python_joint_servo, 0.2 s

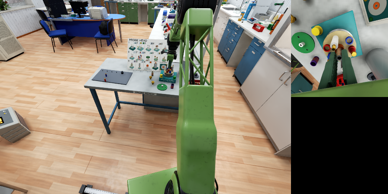R joints 16 43 86 0 51 -74, 917 -246 113, 0 0 -100, 85 -53 0, 13. Torso joints 633. Base. Camera 20 176 679, 71 -16 -69, -22 -97 0
arm.servo_j([0.279, 0.749, 1.498, -0.002, 0.892, -1.289])
arm.gripper.move(0.013)
torso.move(0.633)
base.move(0.000, 0.000, 0.000)

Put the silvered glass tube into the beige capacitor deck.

arm.servo_j([0.279, 0.751, 1.501, -0.002, 0.886, -1.289])
arm.gripper.move(0.010)
